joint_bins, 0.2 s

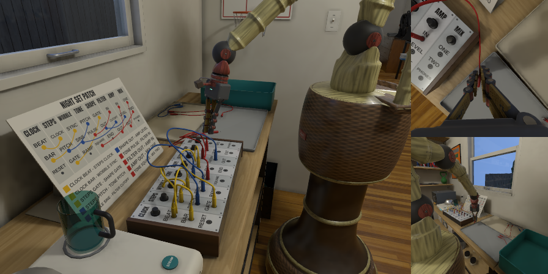R joints -4 -12 94 51 6 37 152, 596 56 908, 18 8 -98, 45 -89 1, 6. Torso joints 288. Base. Camera 687 1012 1318, -7 -90 -42, -100 8 0

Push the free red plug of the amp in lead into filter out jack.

120 131 110 127 109 159 101 0 128 128 128 128
